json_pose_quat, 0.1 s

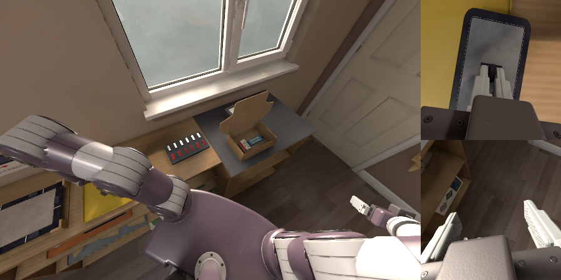R 308 -452 253, 66 -19 -73, -11 -98 16, 94. L 78 600 102, 33 32 -89, 67 -74 -1, 10. Base. Head 23 54. Camera 6 29 778, 54 23 -81, 39 -92 0
{"right": {"position": [0.308, -0.452, 0.253], "rotation": [0.094, 0.930, -0.021, 0.355], "gripper": 0.094}, "left": {"position": [0.078, 0.600, 0.102], "rotation": [0.091, -0.907, -0.348, -0.219], "gripper": 0.010}, "base": [0.000, 0.000, 0.000], "head": [0.399, 0.948]}

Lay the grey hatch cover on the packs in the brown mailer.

{"right": {"rotation": [0.093, 0.930, -0.021, 0.354]}, "left": {"position": [0.122, 0.566, 0.113], "rotation": [0.070, -0.931, -0.281, -0.221], "gripper": 0.009}}
